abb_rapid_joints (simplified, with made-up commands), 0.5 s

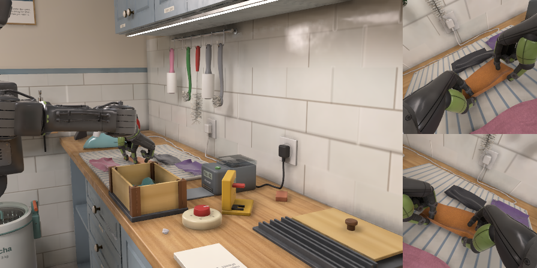R joints 83 -4 -94 65 -129 60 -90, 580 161 38, -1 33 -95, 100 -5 -3, 16, tips 15 25 124, 15 69 125, 7 43 74, -10 40 66, -21 39 60. L joints 67 57 -71 87 79 -50 24, 577 275 28, -6 -27 -96, -99 16 2, 0, tips 16 -39 123, 17 -54 124, 7 -45 63, -10 -43 56, -22 -42 51. Torso joints 435. Base. Camera -85 -1236 406, 56 81 -17, 82 -57 -1
T_ROB_R: MoveAbsJ [83.1,-3.7,-93.9,65.3,-128.5,59.8,-89.8], v10, fine, tool0;
T_ROB_R: g_MoveTo 16.1;
T_ROB_R: Set_thumb [14.9,24.9,124.5];
T_ROB_R: Set_index [15.5,68.5,125.3];
T_ROB_R: Set_middle [6.5,43.5,73.9];
T_ROB_R: Set_ring [-9.6,40.4,65.9];
T_ROB_R: Set_little [-20.9,38.6,59.8];
T_ROB_L: MoveAbsJ [67.2,56.9,-71.1,86.6,79.1,-49.9,23.8], v10, fine, tool0;
T_ROB_L: g_MoveTo 0.0;
T_ROB_L: Set_thumb [16.4,-39.4,123.4];
T_ROB_L: Set_index [17.2,-53.9,123.8];
T_ROB_L: Set_middle [6.8,-45.0,62.6];
T_ROB_L: Set_ring [-10.0,-43.3,55.8];
T_ROB_L: Set_little [-21.8,-42.2,50.7];
Set_torso [435.0];
Set_base [0.0,0.0,0.0];

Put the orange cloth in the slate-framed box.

T_ROB_R: MoveAbsJ [82.3,-4.0,-94.4,64.8,-129.1,59.1,-89.5], v20, fine, tool0;
T_ROB_R: g_MoveTo 16.8;
T_ROB_R: Set_thumb [15.1,24.6,124.6];
T_ROB_R: Set_index [14.5,69.5,125.3];
T_ROB_R: Set_middle [6.5,43.4,73.9];
T_ROB_R: Set_ring [-9.6,40.4,65.5];
T_ROB_R: Set_little [-20.6,38.6,59.9];
T_ROB_L: MoveAbsJ [67.0,56.8,-71.2,86.4,79.1,-49.8,23.7], v10, fine, tool0;
T_ROB_L: Set_thumb [16.4,-53.2,118.2];
T_ROB_L: Set_index [18.9,-42.0,118.8];
T_ROB_L: Set_middle [6.7,-44.7,63.3];
T_ROB_L: Set_ring [-10.1,-43.6,55.6];
T_ROB_L: Set_little [-21.1,-41.3,51.4];
Set_base [-0.1,0.0,0.0];
